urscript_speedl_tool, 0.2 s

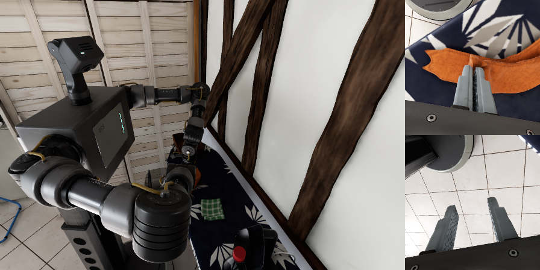R -115 700 432, -21 98 -3, 90 19 -38, 40. L -75 774 810, -9 100 3, 40 1 92, 3. Base. Camera 1760, 1 53 85, 100 -1 0

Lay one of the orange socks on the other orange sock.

speedl(in_tool([0.000, 0.000, 0.000, 0.00, 0.00, 0.00]), a=5) # right
rq_move(162) # right
speedl(in_tool([-0.048, -0.110, 0.104, 0.00, 0.00, 0.00]), a=5) # left
rq_move(248) # left
set_base([0.000, 0.000, 0.00])
